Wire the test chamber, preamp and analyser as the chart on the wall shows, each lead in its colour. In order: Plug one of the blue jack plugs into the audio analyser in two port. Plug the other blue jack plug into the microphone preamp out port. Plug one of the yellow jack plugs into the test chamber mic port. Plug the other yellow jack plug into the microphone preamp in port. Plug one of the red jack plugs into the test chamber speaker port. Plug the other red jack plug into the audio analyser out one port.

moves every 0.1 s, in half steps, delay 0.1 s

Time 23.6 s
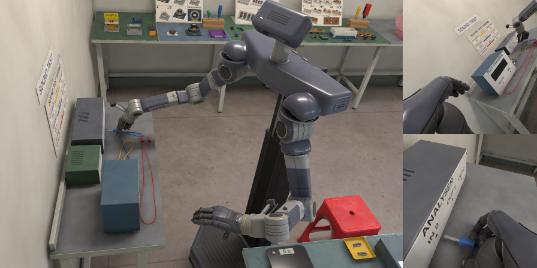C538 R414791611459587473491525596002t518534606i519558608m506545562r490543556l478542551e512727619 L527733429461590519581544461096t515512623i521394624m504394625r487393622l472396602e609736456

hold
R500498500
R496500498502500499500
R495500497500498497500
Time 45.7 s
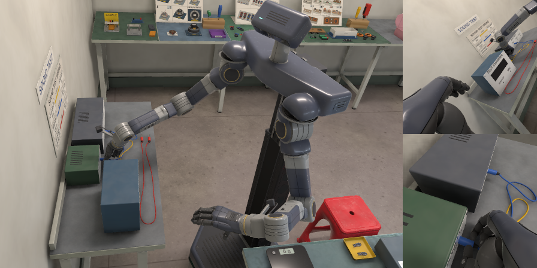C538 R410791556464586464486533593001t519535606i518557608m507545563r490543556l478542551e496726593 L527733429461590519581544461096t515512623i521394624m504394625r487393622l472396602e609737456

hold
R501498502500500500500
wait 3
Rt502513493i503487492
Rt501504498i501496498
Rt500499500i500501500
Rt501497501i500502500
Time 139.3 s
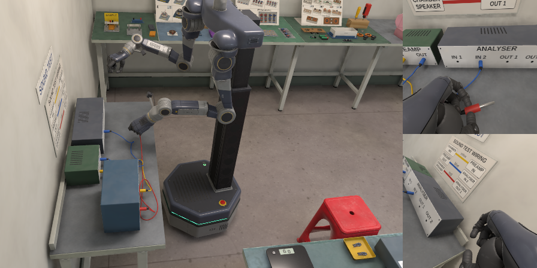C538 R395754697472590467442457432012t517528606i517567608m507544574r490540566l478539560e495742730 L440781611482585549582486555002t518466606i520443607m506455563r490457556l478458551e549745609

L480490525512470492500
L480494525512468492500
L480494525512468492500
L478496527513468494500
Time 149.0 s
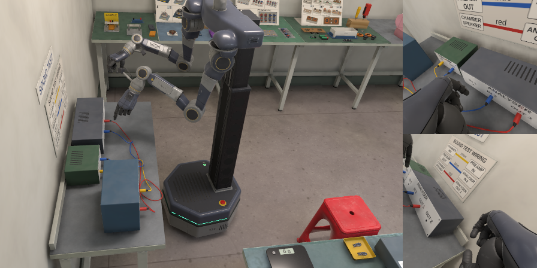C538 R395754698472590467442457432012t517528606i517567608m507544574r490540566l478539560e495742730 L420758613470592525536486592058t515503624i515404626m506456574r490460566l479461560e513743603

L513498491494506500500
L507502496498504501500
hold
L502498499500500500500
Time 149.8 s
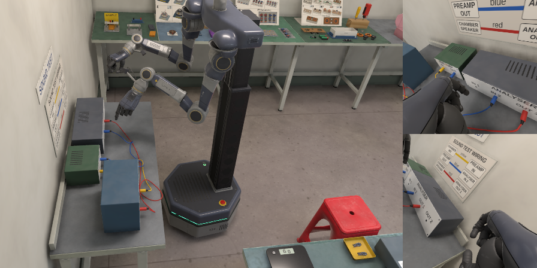C538 R395754697472590467442457432012t517528606i517567608m507544574r490540566l478539560e495742730 L422758611471593523542491590058t515503624i515404626m506456574r490460566l479461560e516744602

hold
hold
hold
hold
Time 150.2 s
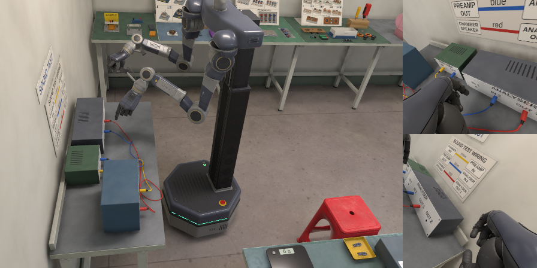C538 R395754697472590467442457432012t517528606i517567608m507544574r490540566l478539560e495742730 L422758611471593523542491590058t515503624i515404626m506456574r490460566l479461560e516744602

hold
hold
hold
hold
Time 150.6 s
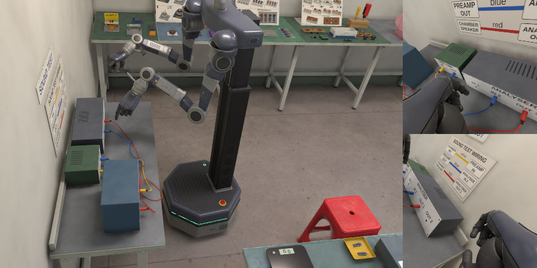C538 R395754697472590467442457432012t517528606i517567608m507544574r490540566l478539560e495742730 L422758611471593523542491590058t515503624i515404626m506456574r490460566l479461560e516744602

done
